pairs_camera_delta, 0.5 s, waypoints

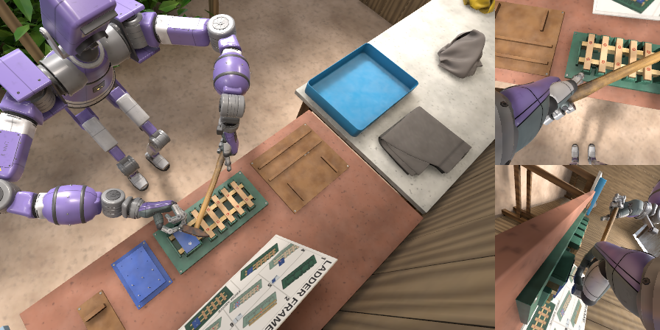R -208 204 890, 65 75 -13, 75 -60 30, 0, tips 18 40 106, 20 51 108, 6 44 67, -10 42 60. L -120 -35 1000, -73 38 56, -67 -53 -52, 0, tips 64 -97 79, 22 -38 63, 5 -41 52, -12 -41 47. Base. Camera 1770, 8 -42 -90

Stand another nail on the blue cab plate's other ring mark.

R: position x=-1 y=+4 z=+9 thumb thumb_x=+1 thumb_y=+1 thumb_z=+0 index index_x=+0 index_y=-3 index_z=-2 middle middle_x=+0 middle_y=+0 middle_z=+0 ring ring_x=+0 ring_y=+0 ring_z=+0 | L: position x=+0 y=+0 z=-1 rotation rx=-1.1 ry=-0.1 rz=+0.0 thumb thumb_x=+1 thumb_y=+1 thumb_z=+1 index index_x=+0 index_y=-1 index_z=-4 middle middle_x=+0 middle_y=-4 middle_z=+0 ring ring_x=+0 ring_y=-1 ring_z=-1 | base forward=+0 left=+0 turn_left=+0.0
